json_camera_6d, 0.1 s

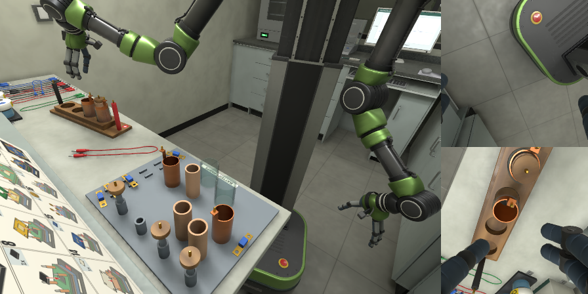R -522 -281 838, -23 81 54, 0 56 -83, 51, tips 0 -34 145, 12 35 146, -12 34 146. L 498 281 819, -11 74 67, -41 -64 65, 126, tips 0 75 145, 12 -74 147, -12 -74 147. Base. Camera 1337, 6 -83 -56
{"right": {"position": [-0.522, -0.281, 0.838], "rotation": [0.973, 0.195, 0.125, -0.005, 0.556, -0.831], "gripper": 0.051, "thumb": [0.000, -0.034, 0.145], "index": [0.012, 0.035, 0.146], "middle": [-0.012, 0.034, 0.146]}, "left": {"position": [0.498, 0.281, 0.819], "rotation": [-0.906, 0.204, -0.371, -0.410, -0.642, 0.648], "gripper": 0.126, "thumb": [0.000, 0.075, 0.145], "index": [0.012, -0.074, 0.147], "middle": [-0.012, -0.074, 0.147]}, "base": [0.000, 0.000, 0.000]}

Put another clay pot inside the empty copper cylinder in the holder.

{"right": {"position": [-0.482, -0.265, 0.795], "rotation": [0.825, 0.562, 0.062, -0.218, 0.418, -0.882], "gripper": 0.048, "thumb": [0.000, -0.034, 0.146], "index": [0.012, 0.033, 0.146], "middle": [-0.012, 0.033, 0.146]}, "left": {"position": [0.499, 0.282, 0.819], "rotation": [-0.906, 0.203, -0.372, -0.410, -0.643, 0.647], "gripper": 0.126, "thumb": [0.000, 0.075, 0.145], "index": [0.012, -0.074, 0.147], "middle": [-0.012, -0.074, 0.147]}, "base": [0.000, 0.000, 0.000]}
